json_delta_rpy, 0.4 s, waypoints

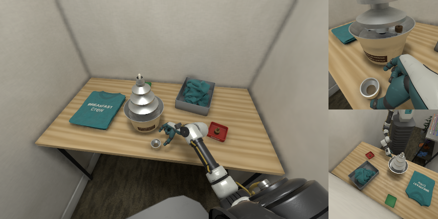R 475 -198 80, 5 65 -76, 100 -9 0, 52, tips 15 1 124, 15 92 125, 6 43 74, -10 40 66, -21 39 60. Base. Head -23 46. Camera 65 -35 751, 64 -27 -72, -39 -92 0

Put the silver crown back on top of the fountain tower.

{"arm": {"position": {"x": 2.2, "y": 31.9, "z": -36.2}, "thumb": {"thumb_x": 0.0, "thumb_y": 1.6, "thumb_z": 0.0}, "index": {"index_x": 0.0, "index_y": -1.4, "index_z": 0.0}, "middle": {"middle_x": 0.0, "middle_y": 0.0, "middle_z": -0.3}, "ring": {"ring_x": -0.1, "ring_y": 0.1, "ring_z": -0.4}, "little": {"little_x": 0.3, "little_y": 0.0, "little_z": 0.0}}, "base": {"forward": -0.1, "left": 0.0, "turn_left": 0.0}, "head": {"pan": 0.1, "tilt": 0.0}}
